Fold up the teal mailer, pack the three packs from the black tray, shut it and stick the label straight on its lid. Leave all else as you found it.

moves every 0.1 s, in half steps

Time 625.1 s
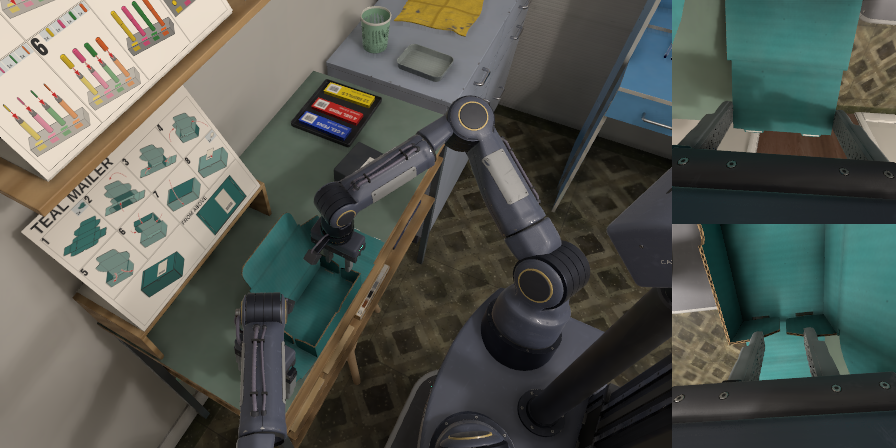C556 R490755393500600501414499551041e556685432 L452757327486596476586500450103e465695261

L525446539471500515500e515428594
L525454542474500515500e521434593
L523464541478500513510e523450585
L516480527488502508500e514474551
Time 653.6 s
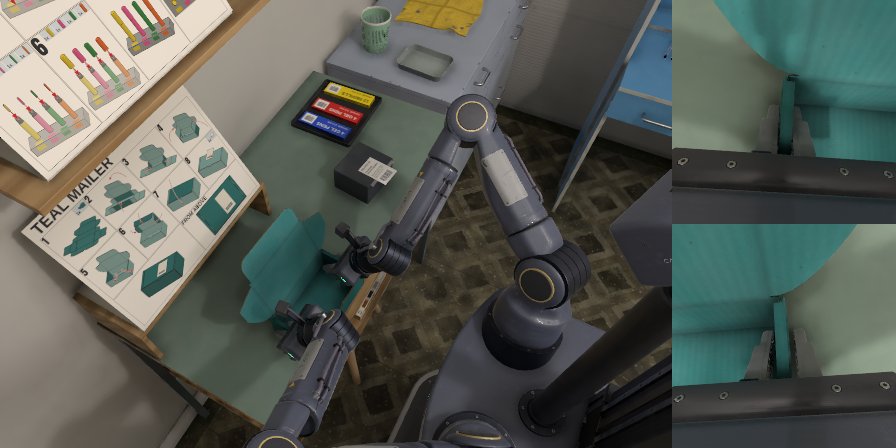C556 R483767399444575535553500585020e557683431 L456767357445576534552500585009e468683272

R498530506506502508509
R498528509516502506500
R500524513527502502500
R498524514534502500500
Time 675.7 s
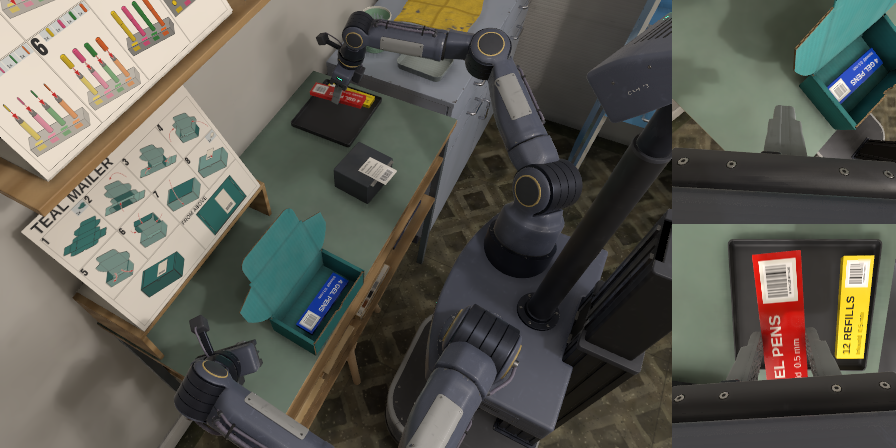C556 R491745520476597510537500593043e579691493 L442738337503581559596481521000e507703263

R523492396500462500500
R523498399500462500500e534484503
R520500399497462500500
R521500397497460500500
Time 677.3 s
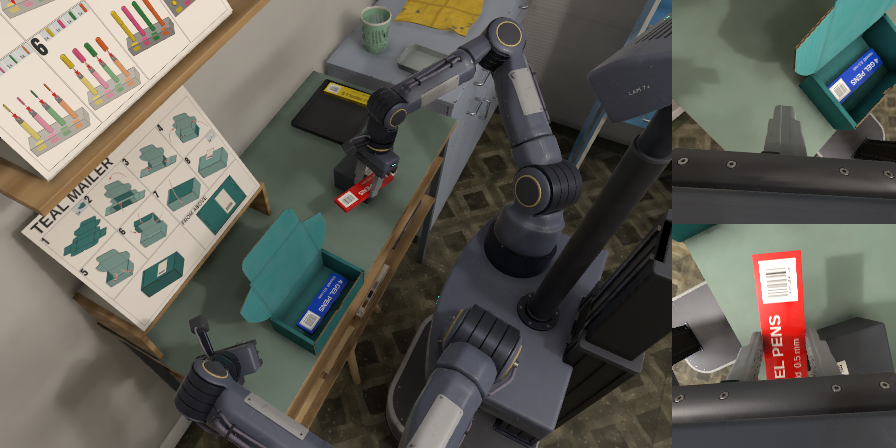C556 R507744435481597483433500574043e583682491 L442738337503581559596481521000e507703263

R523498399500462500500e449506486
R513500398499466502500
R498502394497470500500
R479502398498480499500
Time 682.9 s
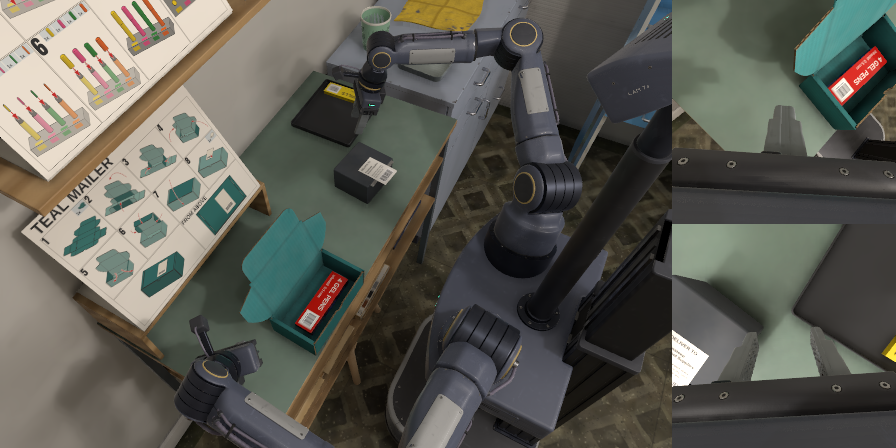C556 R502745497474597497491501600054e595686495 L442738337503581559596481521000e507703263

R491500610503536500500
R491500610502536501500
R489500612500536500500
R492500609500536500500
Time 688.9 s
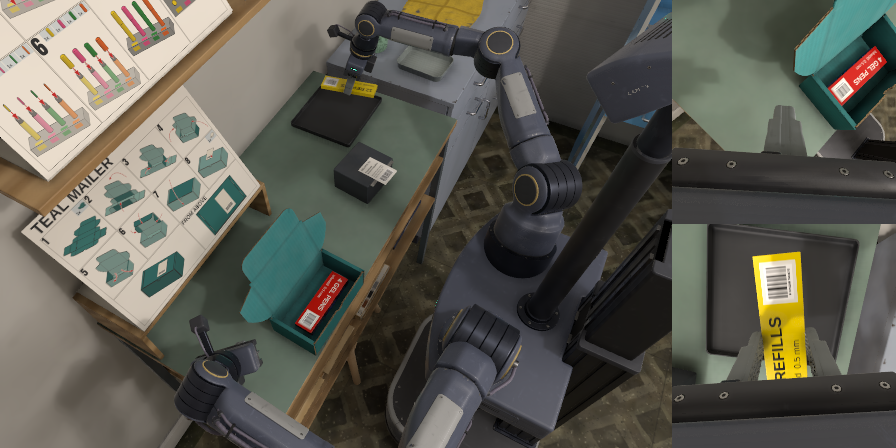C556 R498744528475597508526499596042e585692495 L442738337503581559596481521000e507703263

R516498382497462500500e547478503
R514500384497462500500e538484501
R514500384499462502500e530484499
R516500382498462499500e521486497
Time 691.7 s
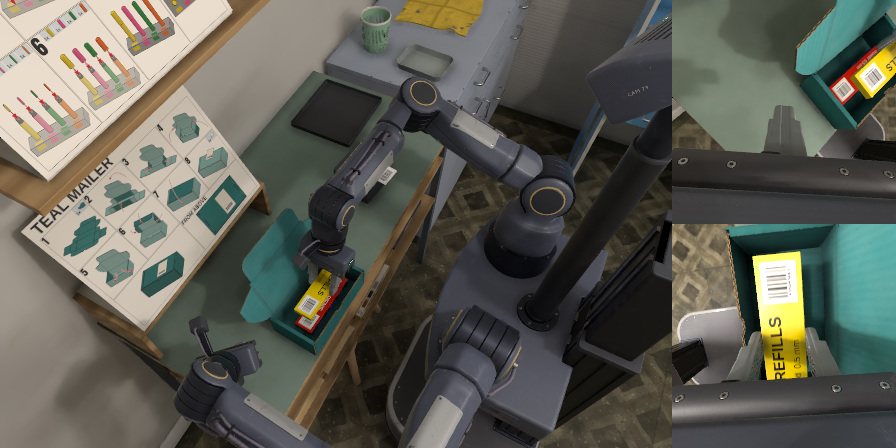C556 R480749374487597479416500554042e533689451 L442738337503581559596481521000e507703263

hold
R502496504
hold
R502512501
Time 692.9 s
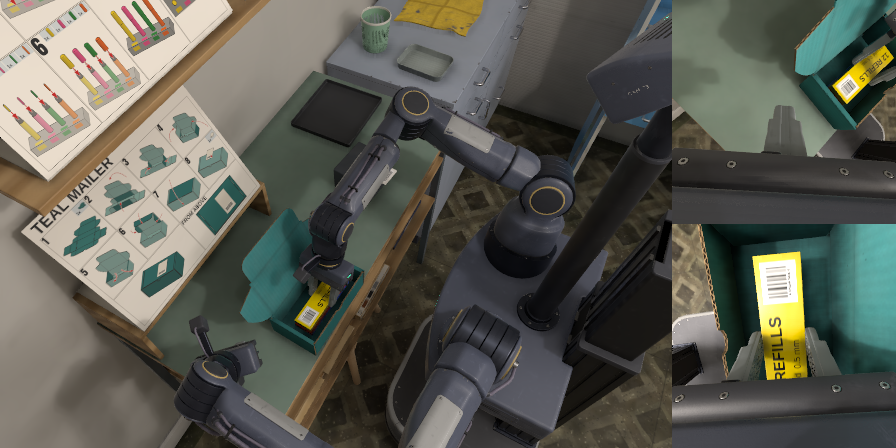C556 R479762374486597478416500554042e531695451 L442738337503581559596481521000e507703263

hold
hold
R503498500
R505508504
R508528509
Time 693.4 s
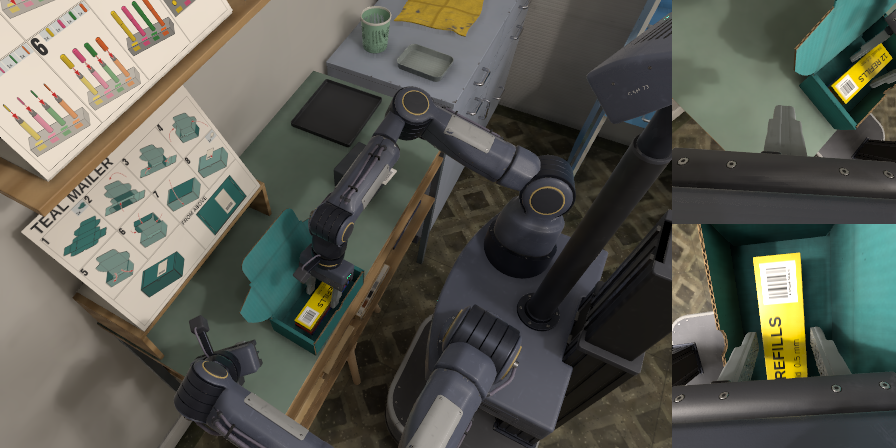C556 R480762374486597478416500554054e531696452 L442738337503581559596481521000e507703263

R510538513
R509536511
R508528509
R506520505
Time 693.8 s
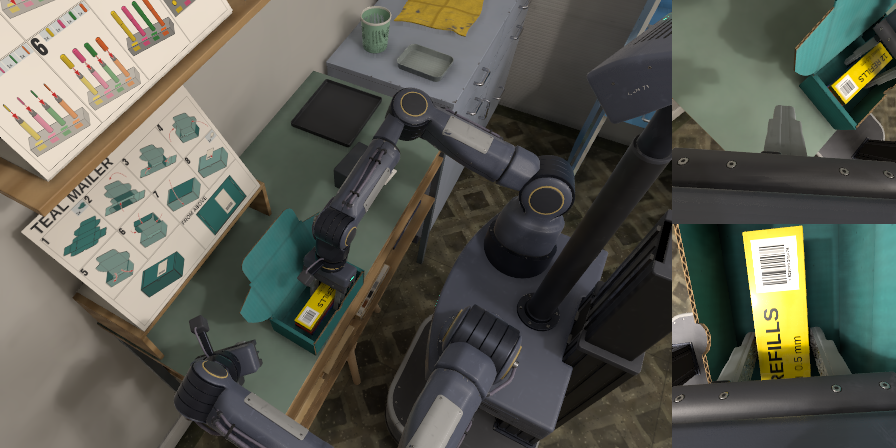C556 R481769376486597478416500554054e531698454 L442738337503581559596481521000e507703263

R508520506
hold
hold
hold
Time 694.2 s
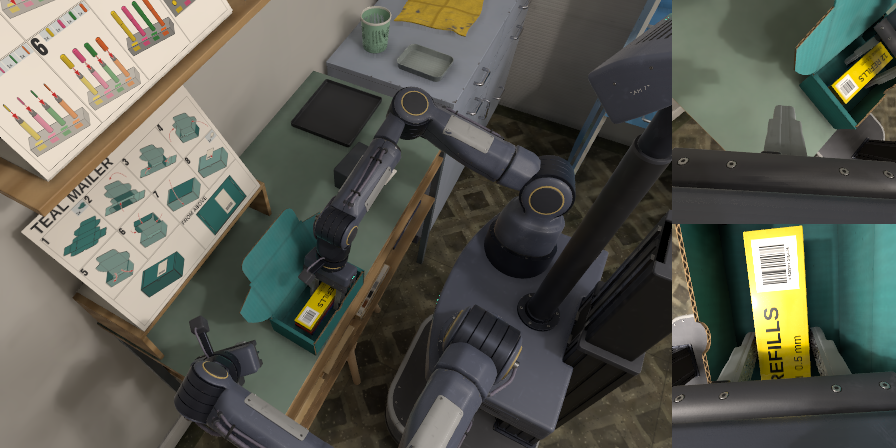C556 R481769376485596477416500554054e531698454 L442738337503581559596481521000e507703263

L490506528497500500500
L477516552
L469522565e451514537
L471520559500498500500e455518535
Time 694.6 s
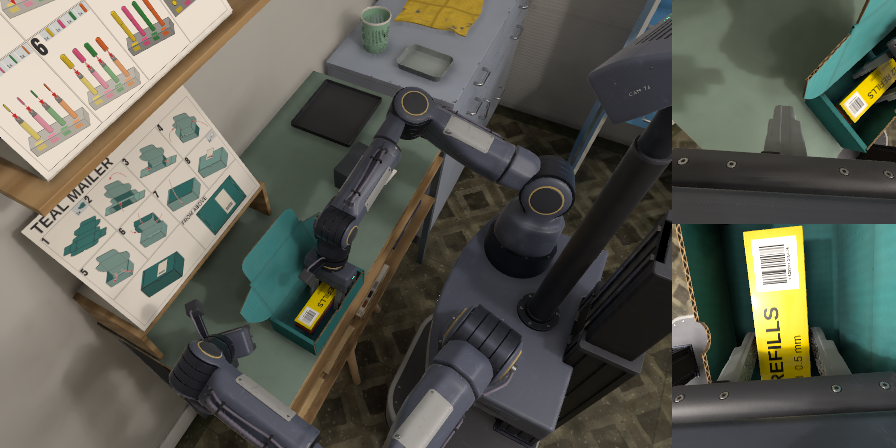C556 R481769376485596477416500554054e531698454 L437742347503581558596481521000e500704268

L488514561
L508506559
L520498532499494502500
L523492507497488503500
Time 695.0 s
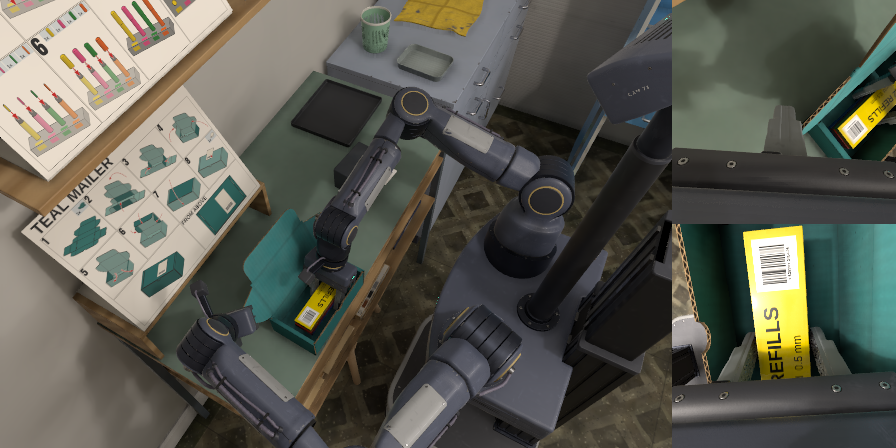C556 R481769376485596477416500554054e531698454 L438743356501582558595482524000e496704272

L525488492497486503500
L528486492497486503500
L535484496495480503500
L543484499495476503500e544460479
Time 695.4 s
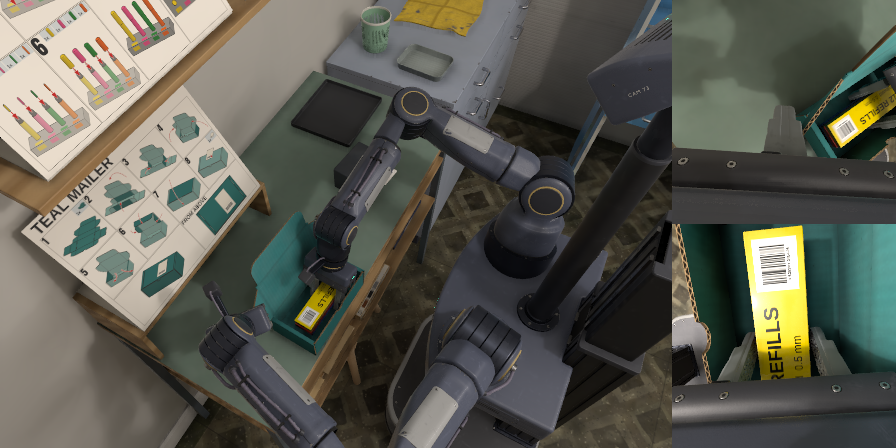C556 R481769376485596477416500554054e531698454 L444741354492583555592485537000e503698267

L548484509499490502500e527480486
L544486513503510497511
L525494516504524493500
L508502515503532490523
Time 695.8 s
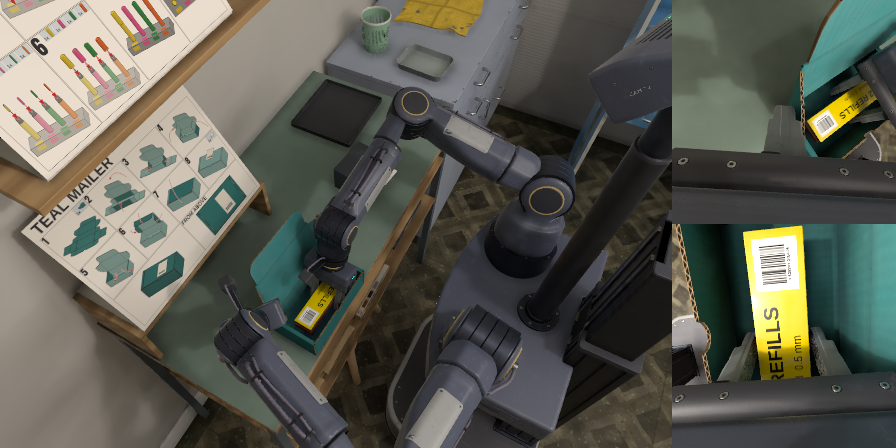C556 R481769376485596477416500554054e531698454 L450739356498583556594482530001e505697266

L498506512502532488500
L497506513500534487526
L497506513500534487500
L498504512500534487511
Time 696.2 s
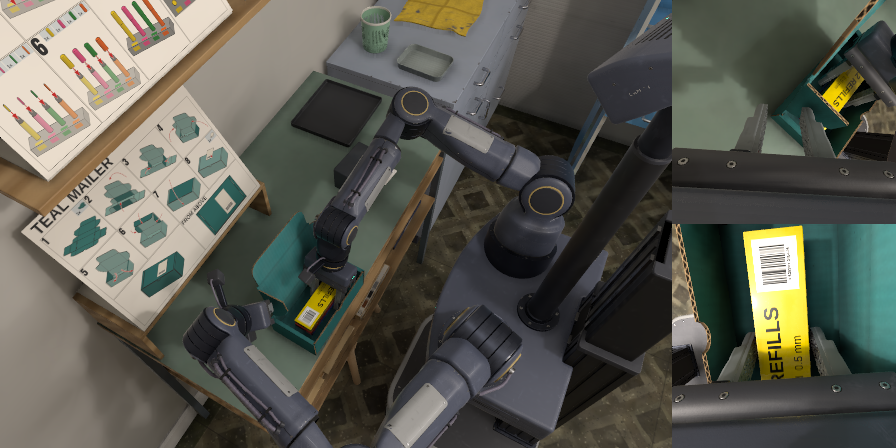C556 R481769376485596477416500554054e531698454 L449740358519582555596473507040e496703272

L497506510500532487500
L498504512502530488500
L499504507501518493500
L502502504500508497500
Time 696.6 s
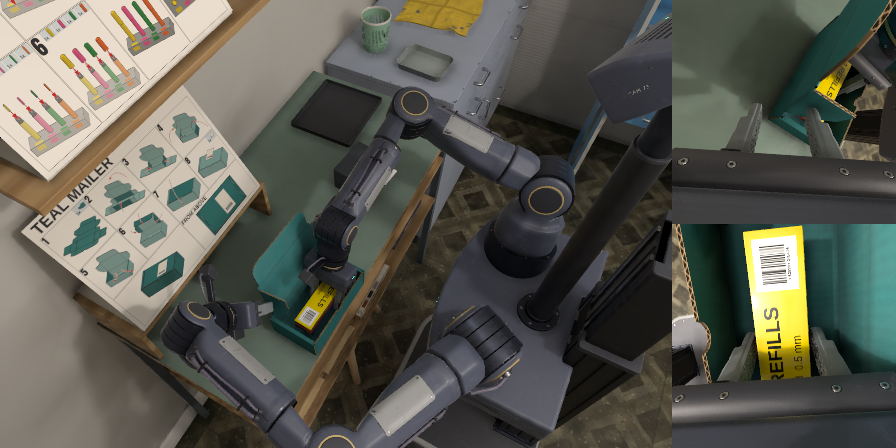C556 R481769376485596477416500554054e531698454 L448741359533579551594467490045e488706280

L509502511501510498500e486516514
L514500520505520497500
L518500525508524496500
L518498525508524496491
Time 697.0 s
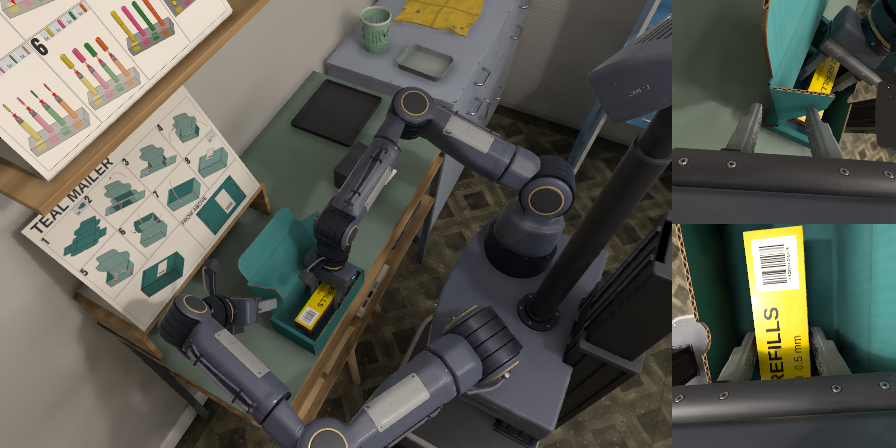C556 R481769376485596477416500554054e531698454 L451741363542576549591465476045e485709284

L516500521507522495500
L514500520507522495481
L514500520507520495500
L513498522507520498468
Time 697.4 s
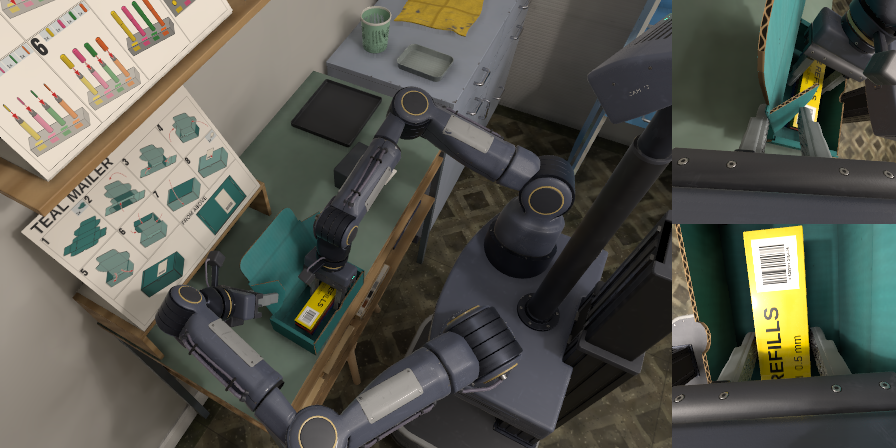C556 R481769376485596477416500554054e531698454 L453741366552572545585464461022e482712289

L510500522508522496500
R506520505 L506502521507520495485e480498536
Re497516500 L503502515503512497500e488490524
L502502513e494494513
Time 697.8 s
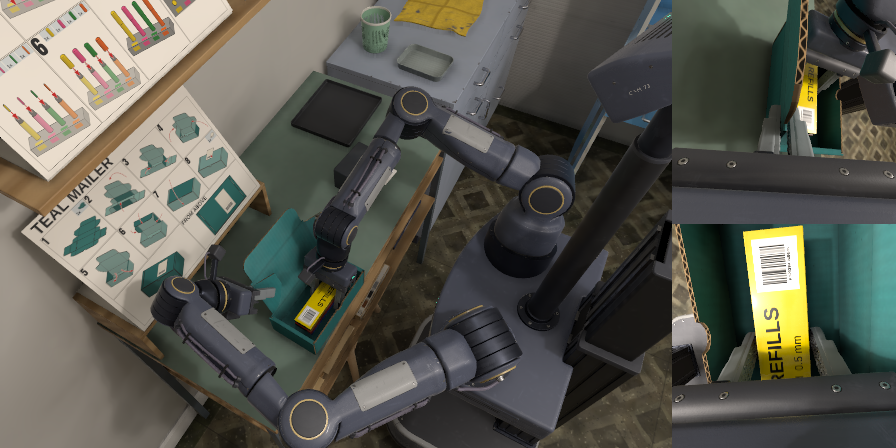C556 R481769376485596478416500554054e531698454 L453741369559569541578463449006e478712295

Le502498501
L504500508
hold
hold
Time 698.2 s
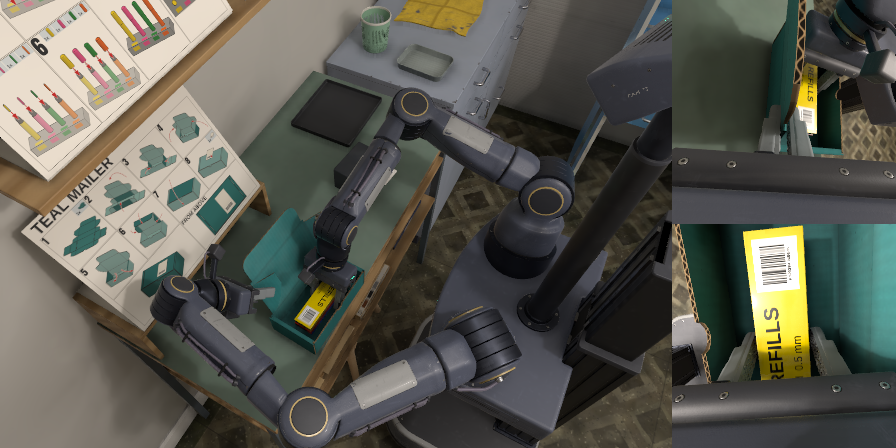C556 R481769376485596478416500555054e531699454 L453741369560569541578463449006e478711296

R506478505 L502500504
R506436505 L502500501
R503398503499500502500e516452500
R506396505499504502494e517456504
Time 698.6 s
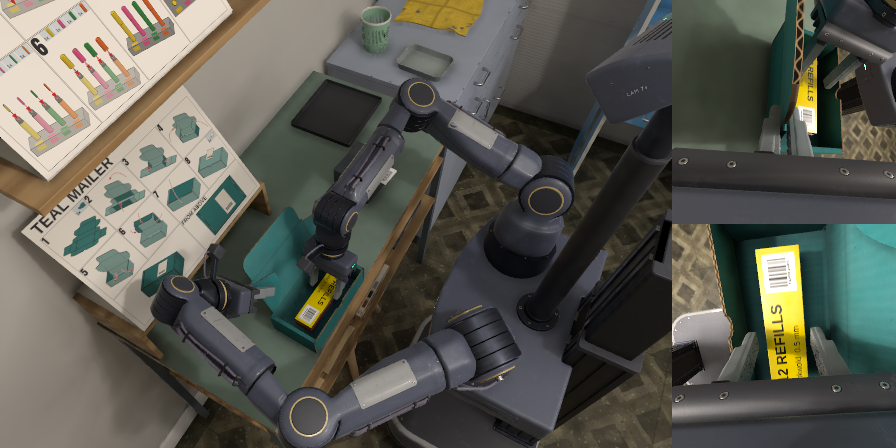C556 R481755378486597478416500555054e533693455 L453741370559569542578463450006e478711296

R510414522495514503500
R515438541490522505486 L500500500499500502500
R519460552486528507500 L502500501
R519478555486532507489
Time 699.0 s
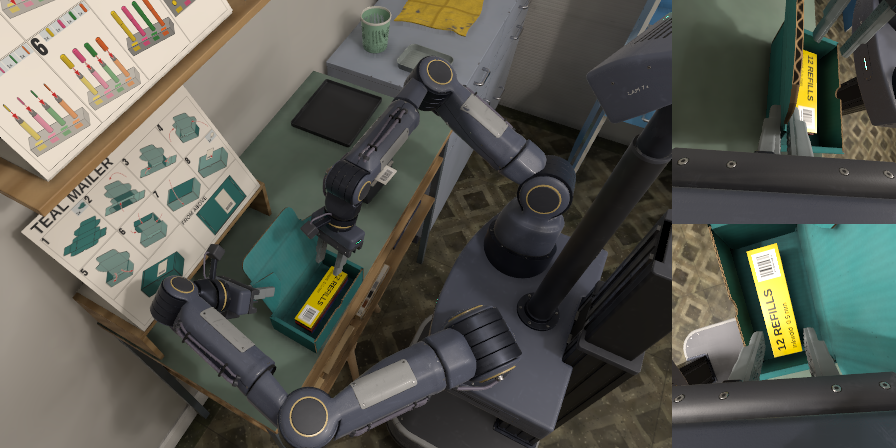C556 R484743386478594474427501568034e542685463 L453741370559569542578463450006e478711295

R519488555486532507500e553488558
R520490556486532507492e554494556
R520490556485532506500e560490553
R520490556485532506492e563484546
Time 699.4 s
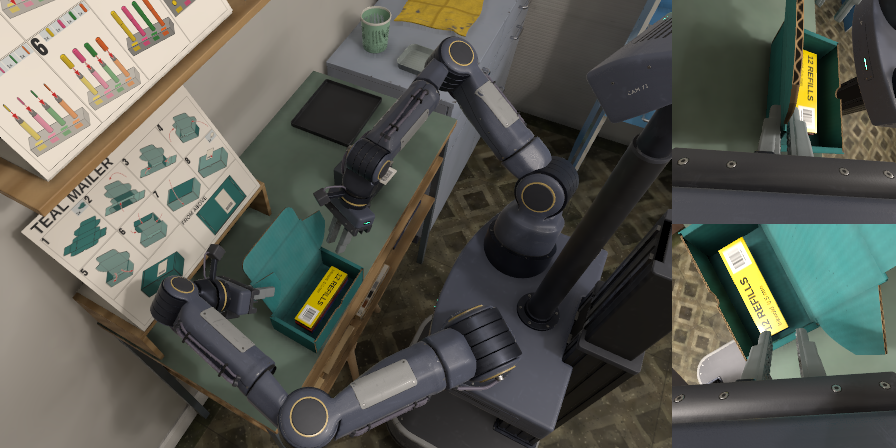C556 R488741397467590471445506583018e554682474 L453741369559569542578463450006e478711295

R519490558486532507500e566484543
R519488558486532507493
R520488556486530507500
R519490558486530507491
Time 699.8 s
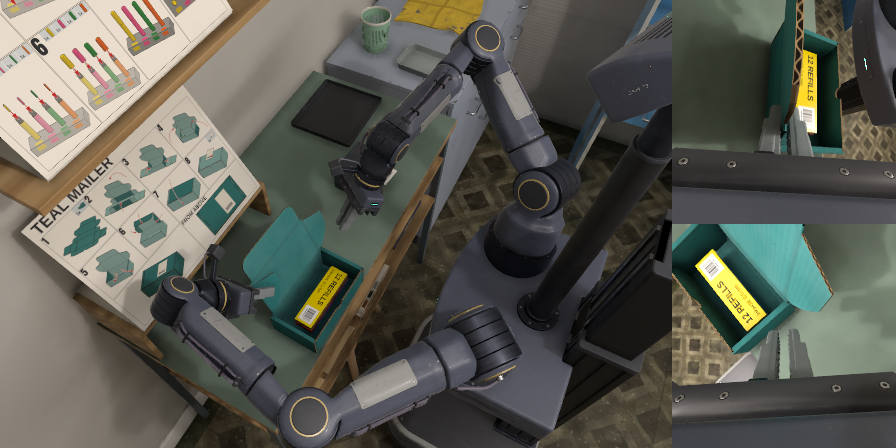C556 R492739409456585472464512593002e569678482 L453741369559569542578463450006e478711295

R521490559485532508500
R519490555486530507500e567488520
R513492534492518504500
hold
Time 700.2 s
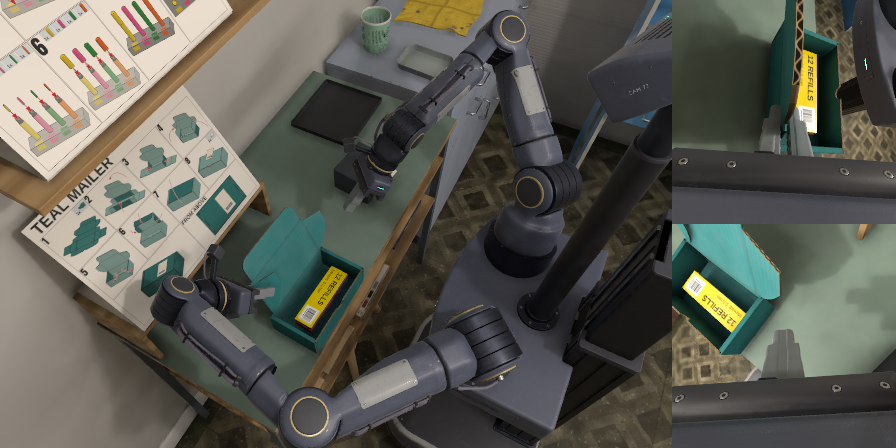C556 R495737418448581473480519596000e582675486 L453741369559569542578463450006e478711295

hold
hold
R475510511
R448518521500498500500
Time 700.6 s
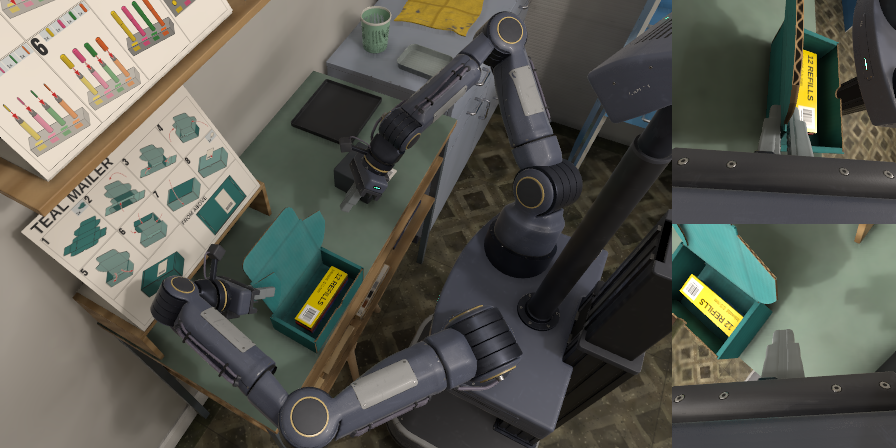C556 R491739420448581473480519596000e581676486 L453741369559569542578463450006e478711295

R434524523
R437522515502498501500e451542503
R444514492
R455508473
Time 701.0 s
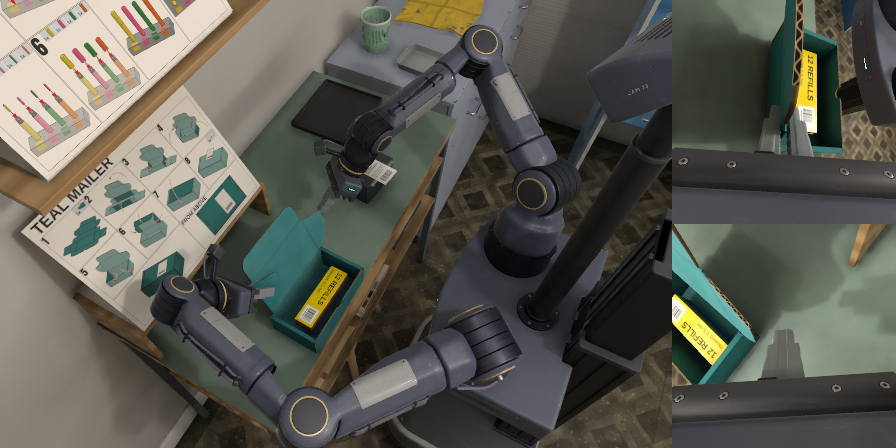C556 R478743421449581473478518596000e570683486 L453742370559569542578463450006e478711295

R479498469500506500500
R505494478502512501500
R521488484503514500500
R523488482504514498500
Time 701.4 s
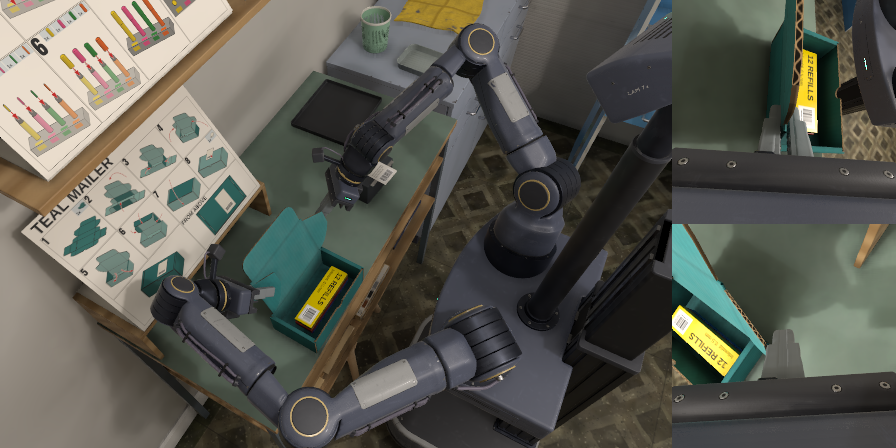C556 R478742416447582478486517598000e566679481 L453741370559569542578463450006e478711295

R523488473505520497500
R523486464505524497500
R518486457501510498500
R509488458499490502500
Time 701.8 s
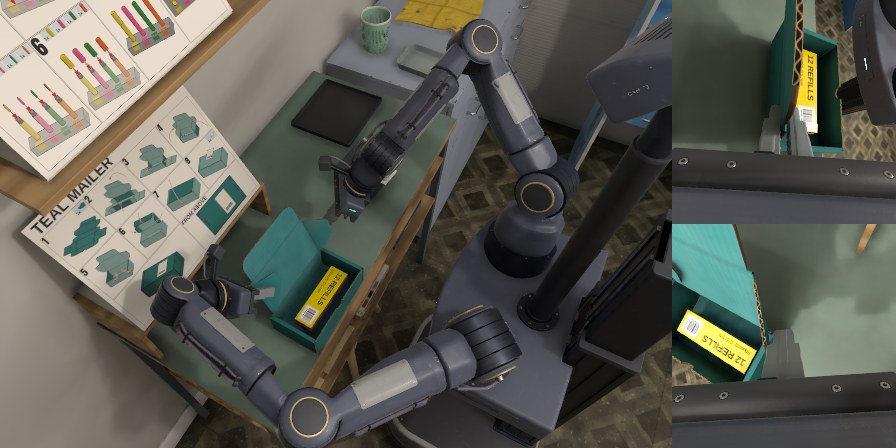C556 R482739409447583485496515599000e564671474 L453741369559569542578463450006e478711295

R502490467495478503500e488524514
R495492475493472505500
R491494482493472505500
R491494482493472505500 L503500500500498503500
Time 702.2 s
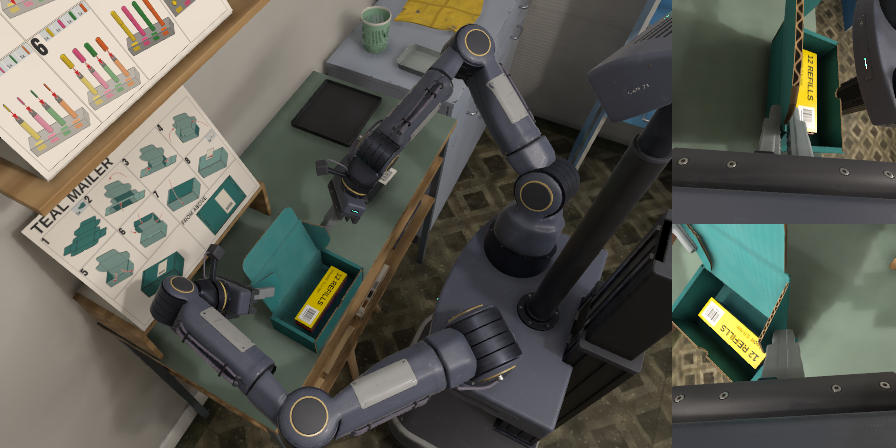C556 R480738404448581472477518596000e563677477 L453741369559569542578463450006e478711295

R500494484496478507500 L508500496507500514500
R512498486499484510500 L514498496512500523500
R518500489506488518500 L516498493517500530500e528504448
R516502490512488526500 L516498493517500530500e530508449
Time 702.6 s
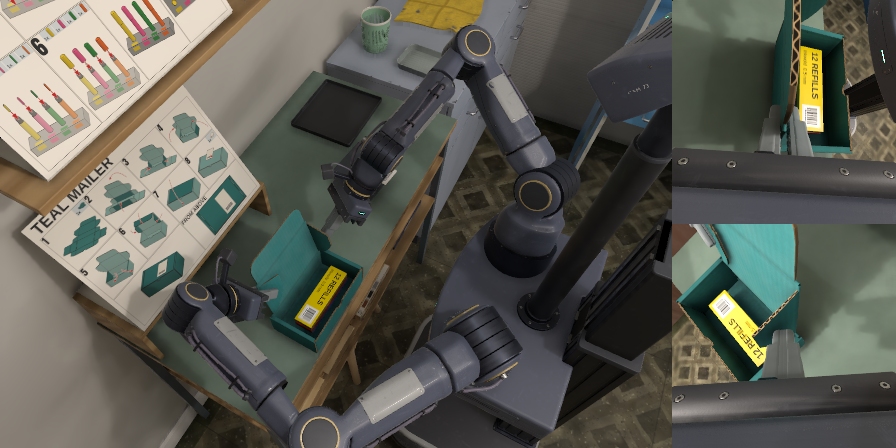C556 R482738401444577467464513592000e564679479 L455741368548573549583481447006e482711288

R515504492515488529500 L515500492515500529500
R515506492516488527500 L515502492515500529500
R515506492516488527500 L514502493516500527500
R515508492518488528500 L514504493518500528500
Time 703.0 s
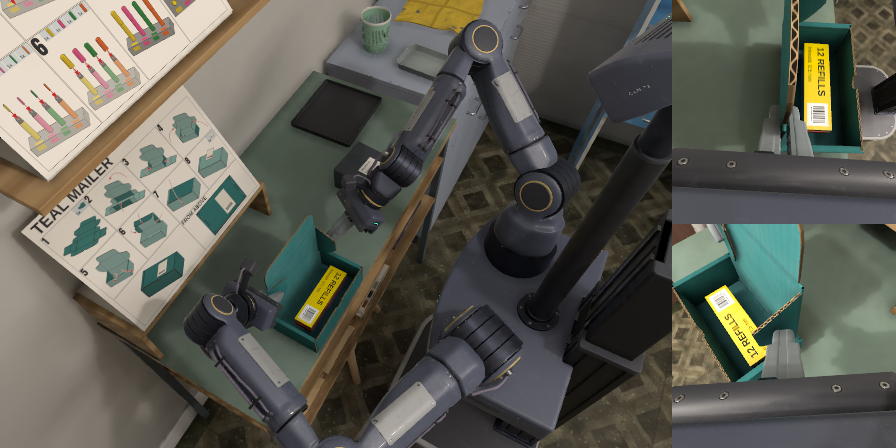C556 R485739400432568471455494589000e566674478 L458741367534575557584504446006e489712278

R516508490519488527500 L514506493518498528500
R515510492519488527500 L514506493517498530500
R513510490519488527500 L514508493517498530500e539534460
R514510493519488524500 L514508493515498529500
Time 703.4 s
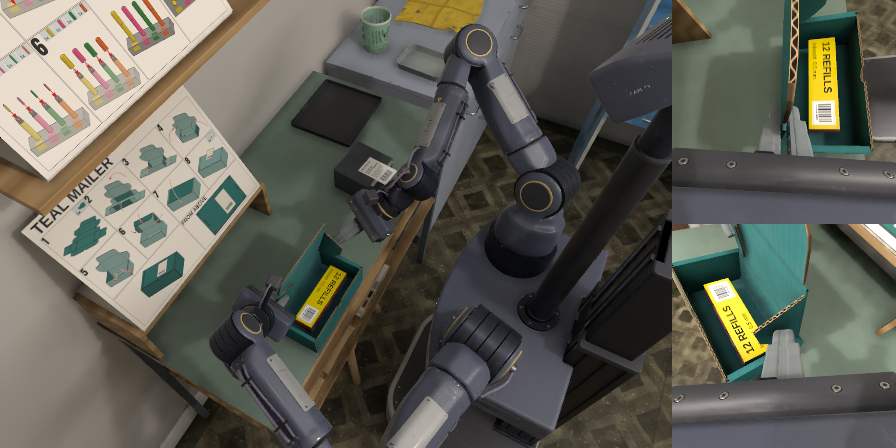C556 R488742398423558474451472583000e564677479 L460741365518572567581528448006e497717268

R512510492521488525500 L514510493516500527500
R511512493521490525500 L511512493516500527500
R511514493519490521500 L511512493518500528500
R511514493516490516500 L511514493517498530500
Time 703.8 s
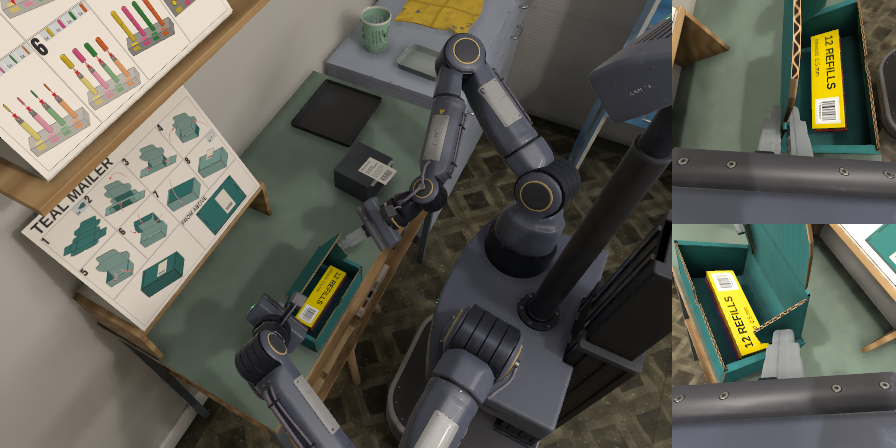C556 R490744396416548474451454574000e560684480 L463743364505565576573550453006e506725261

R508514494512490508500 L510514495515498529500
R508516494507490501500 L510514495515498529500
R508518494507490498500 L508516494515498529500
R510516501505490497500 L508514494515498526500
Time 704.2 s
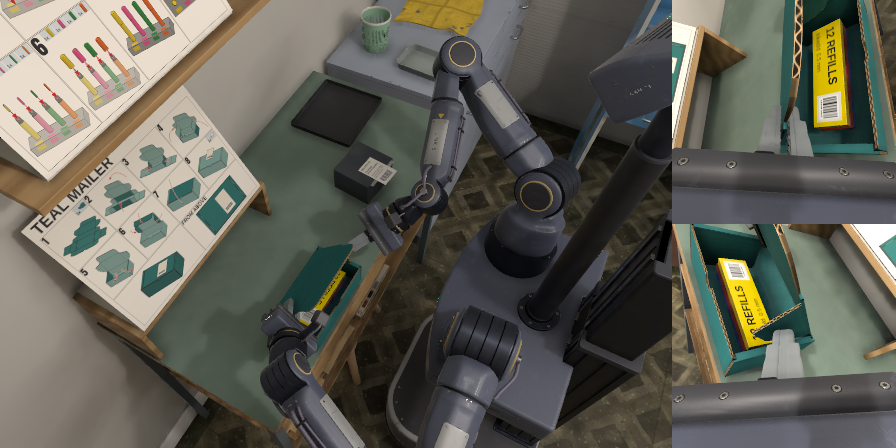C556 R491748395418549471446449567000e558686480 L465745362492554584561569461006e516735257

R520510520 L505510497508500515500
R527500539503498497510
R527474530509500486509
R521450510515502476516 L500504500
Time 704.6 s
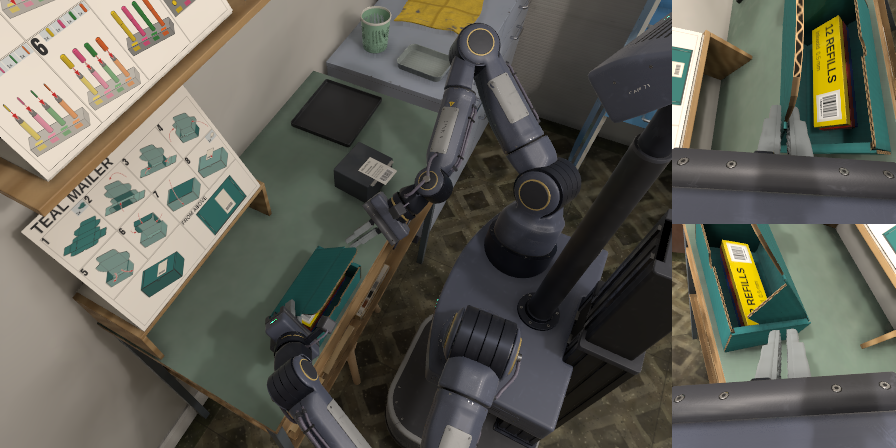C556 R496746401422556472442450564010e567679481 L465745362490552585558573463006e519740256

R516440493515502473500e570342399
R514444493514504475500 Le499506502
R510448495511504478510
R510446495511504478500e544452454
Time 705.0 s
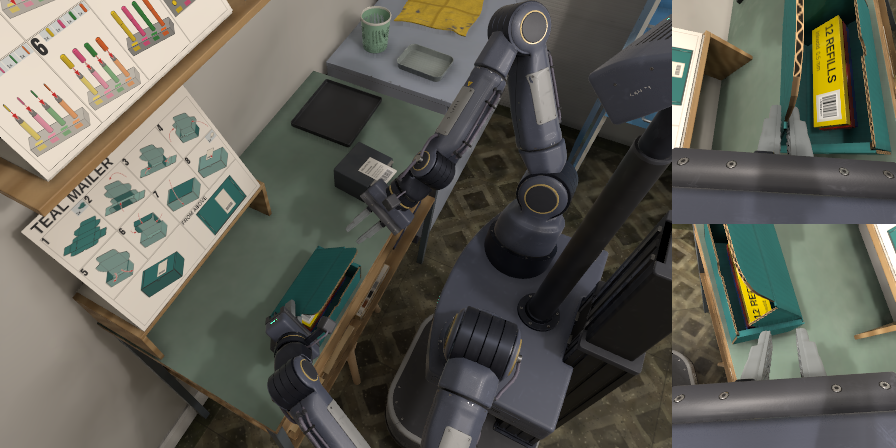C556 R498734399432570480435454561025e580653462 L465745362490551585558573463006e519740256

R511448496512502476500e523480483
R511452491513502472508
R506458481512500468500
R495468472510498464507
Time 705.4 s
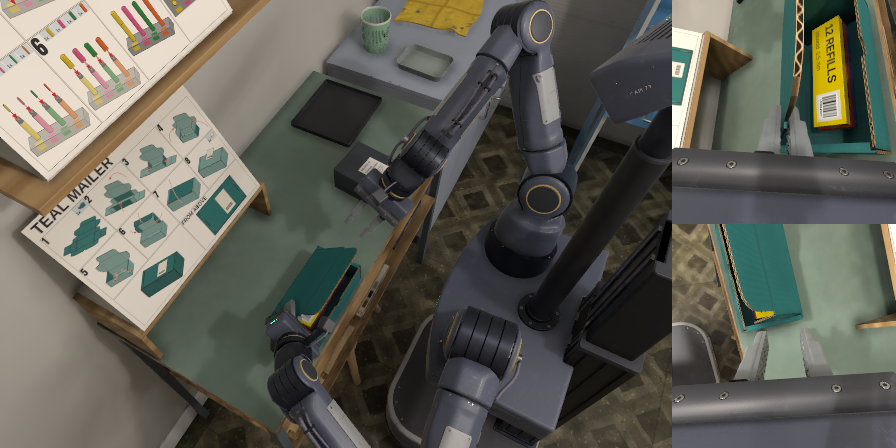C556 R499724396448584487427464558039e581651460 L465745362490551585558573463006e519740256

R484484466508498462500
R477496459505498463508
R469502456504498464500
R466506453503496463507
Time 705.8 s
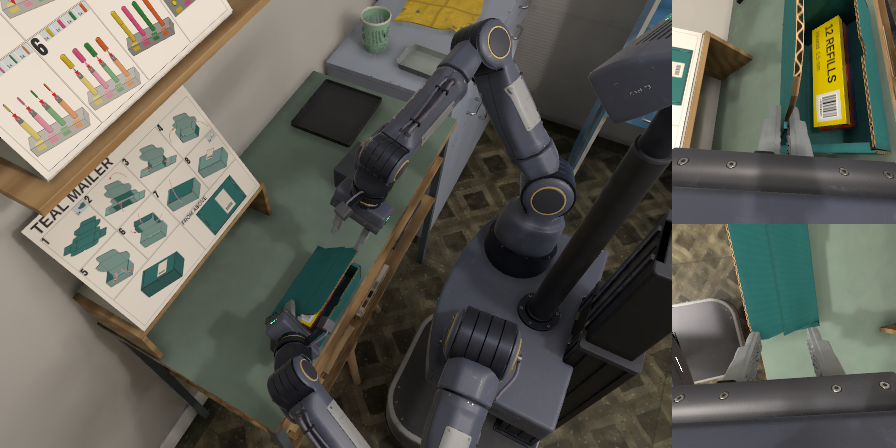C556 R493723388472596489419483555054e562657455 L465745362490551585558573463006e519740256

R466506453501496464500
R468506454503498466508
R466504453504498464500
R468508454503496466506
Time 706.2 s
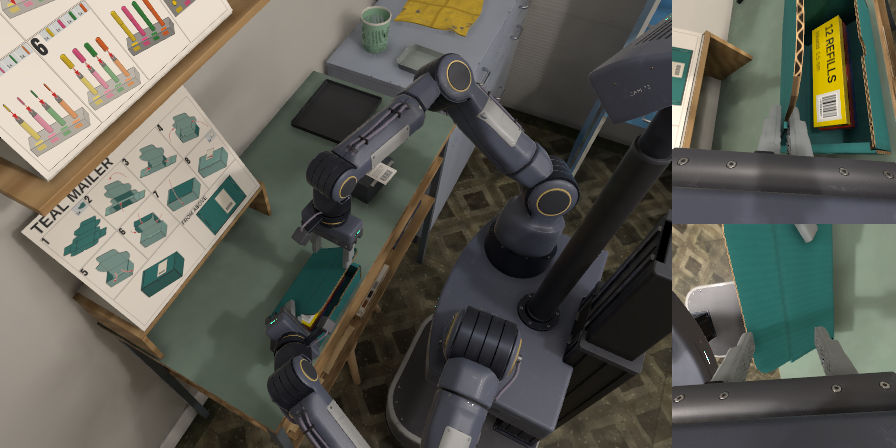C556 R486725378499600491415504553068e544666441 L465745362490551585558573463006e519740256

R468516457502498467500
R477520468501498474500
R489512483
hold
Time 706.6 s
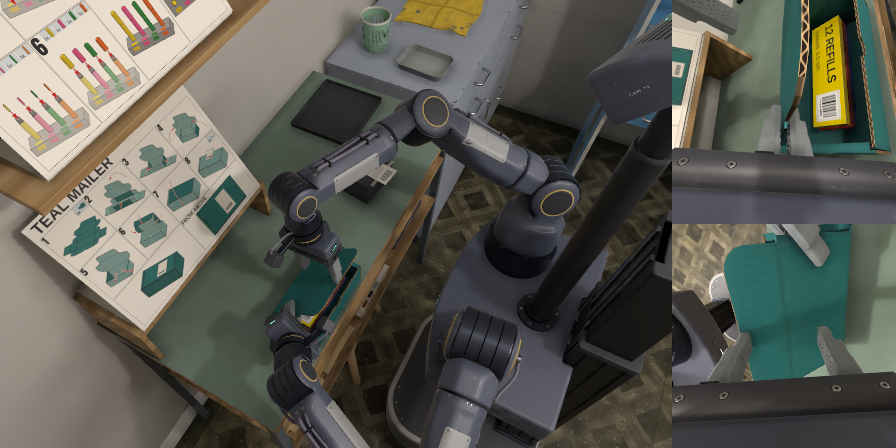C556 R481728372514599491416517552069e533676428 L465745362490551585558573463006e519740256

hold
hold
hold
R503498503
R502498504
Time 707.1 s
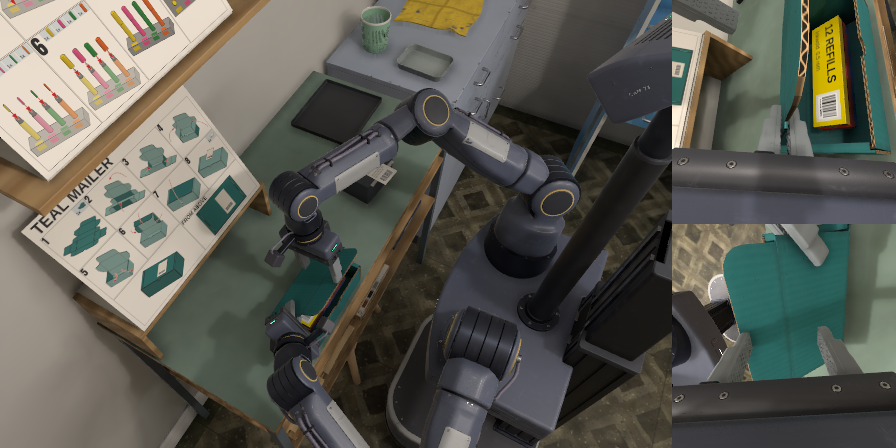C556 R481728372514599491416516552069e533676428 L465745362490551585558573463006e519740256

hold
hold
hold
R500510500501498498500
R501522498501494498500e487518497 L503504500500498500500
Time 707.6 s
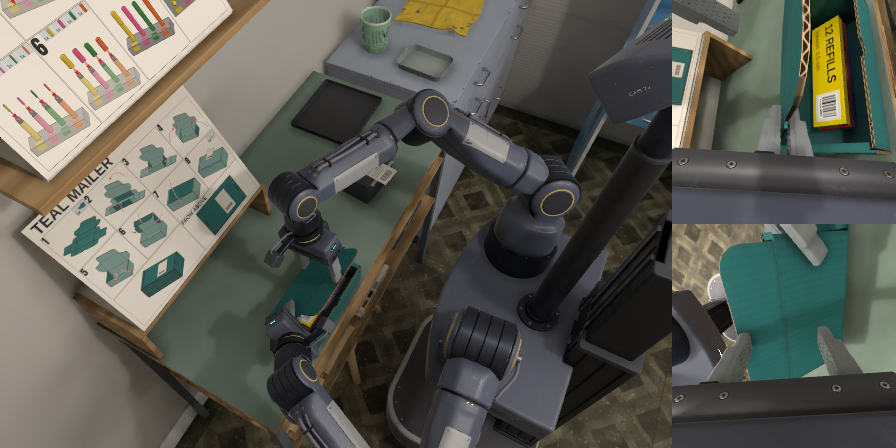C556 R481728373514599491416516552069e533676428 L465745362490551585558573463006e519740256

R510532495502494501500 L503504500500498503500
R516538493503498505500 L503504500502498504500
R516542493505500507500 L503504500502498504500
R511546496505500507493 L503502500502500504500
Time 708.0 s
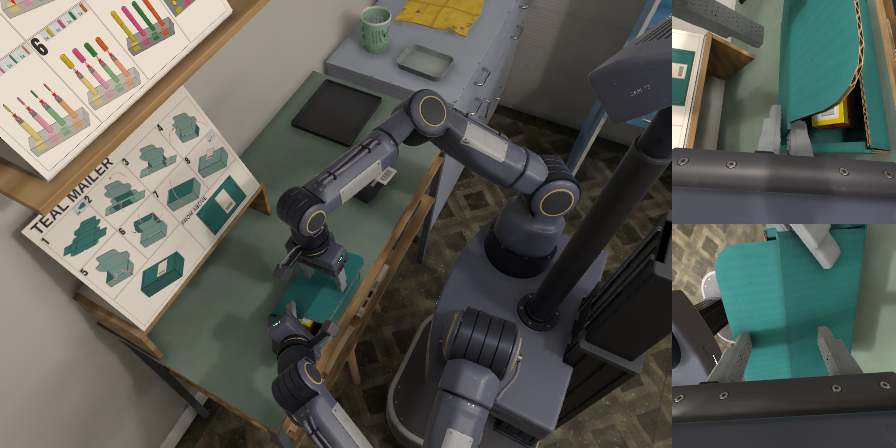C556 R484736371512599494414514550069e532677429 L465746362487549586554576464006e521742256

R504544501504500508500 L503502500503500503500
R499540504505500510484 L503500500503500503500
R495530506510500519500 L504500501503500503500
R492520506515500529485 L506500500
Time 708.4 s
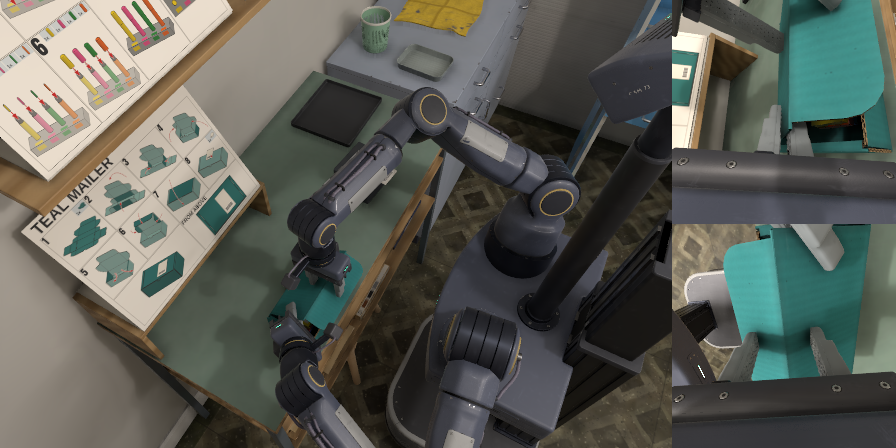C556 R483742371503600499413503550050e533677430 L465747362485547587551579466006e523745256

R492518506517500530500
R494516508517500530489
R491516508516500527500e511484491 L504498501501500496500
R495514506513500524500
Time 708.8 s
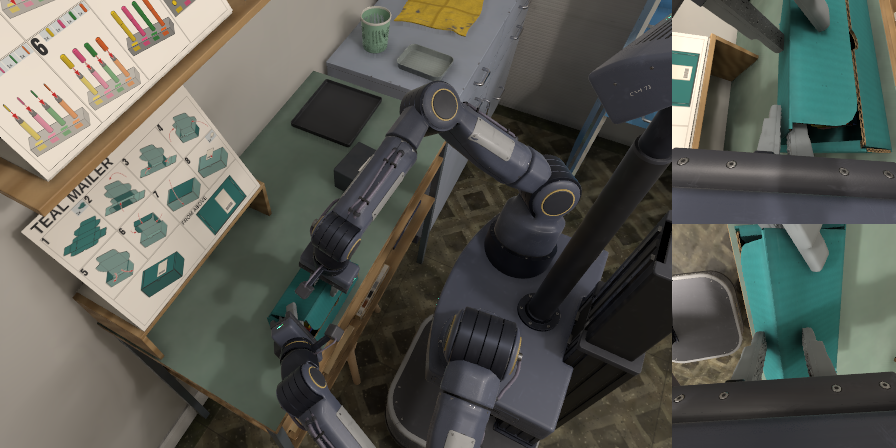C556 R481744372483598510415480549037e536671428 L465747362484546587551580467006e524745256

R491514508513500524500
R491510508513500522500
R494508508508502515500
L504498501500500497514
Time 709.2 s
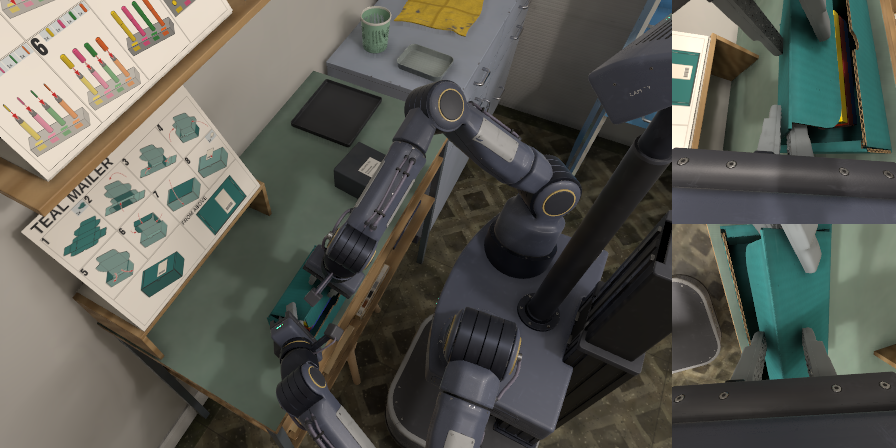C556 R480745372471594517419467547037e538668426 L465747362484547587551579467006e524745256

hold
hold
R500502503500500500500
L500498497
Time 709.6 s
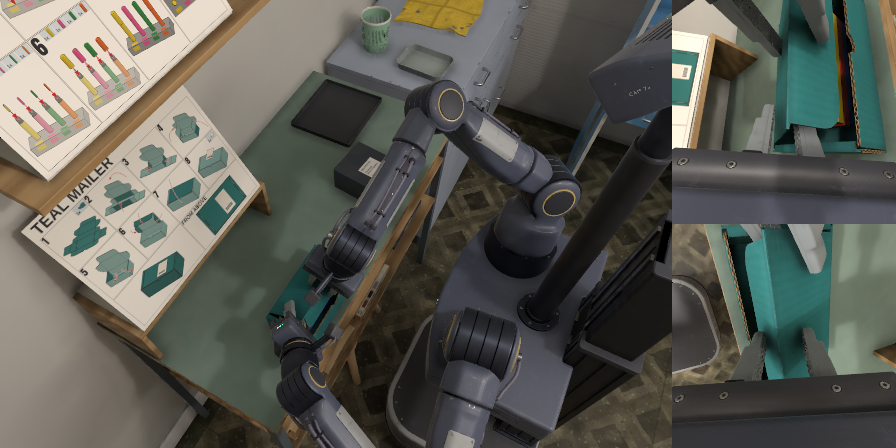C556 R480745373471594517419466547038e538668426 L465747362485547587552579467020e524745256

L490498478
L477498457
L471498444e510510501
L473498446e506510502
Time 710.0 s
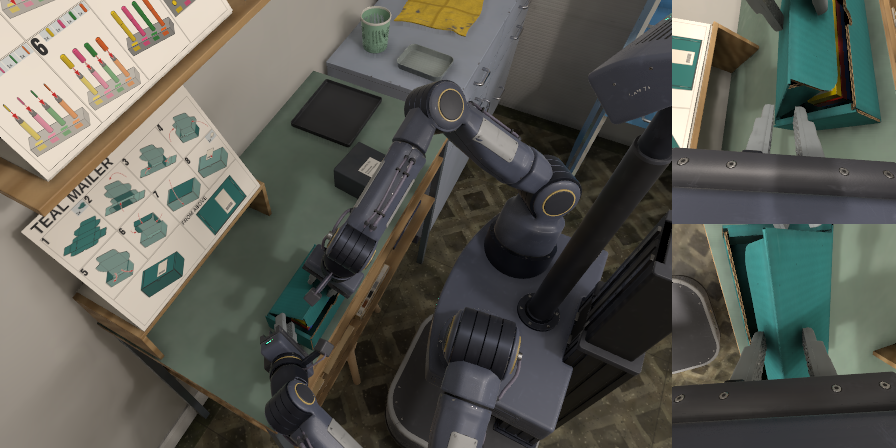C556 R480745373471594517419466547038e538668426 L460747353485547587552579467020e525746255

L471498444
L473498448
L483498467
hold
